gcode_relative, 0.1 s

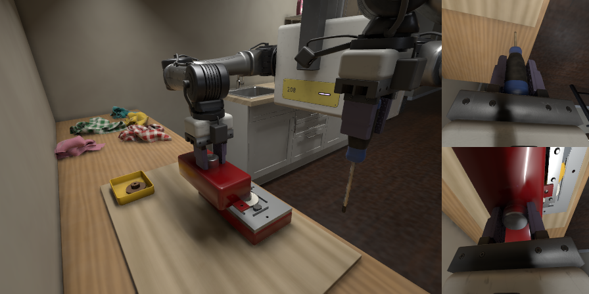R 508 41 194, 0 -1 -100, -100 3 0, 37. L 407 303 318, 0 0 -100, -100 3 0, 29. Base. Camera 761 436 427, -53 -75 -40, -80 59 -3

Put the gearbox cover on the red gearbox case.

T1 G91 G1 X-15.5 Y0.2 Z-0.3 A0.0 B0.0 C0.0 S27.1
T2 G91 G1 X0.0 Y0.0 Z0.0 A0.0 B0.0 C0.0 S0.3
